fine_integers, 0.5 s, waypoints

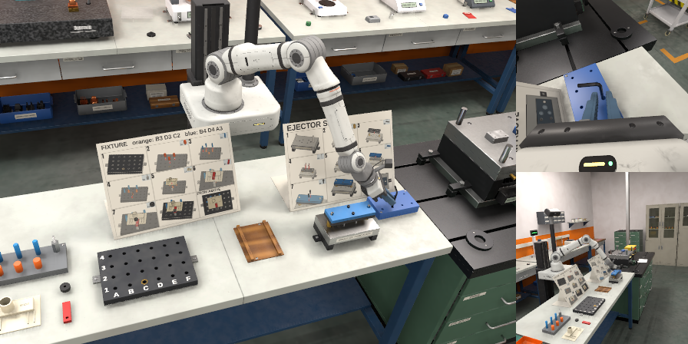R 652 423 63, 26 70 -67, 94 -35 0, 14. Base. Camera 1633 -515 1150, -71 31 -63, 34 94 8
65232,42349,6272,-20581,-14317,-9143,1434,0,0,0

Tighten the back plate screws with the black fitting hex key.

64728,41119,8024,-20064,-15066,-9099,1855,3,0,1
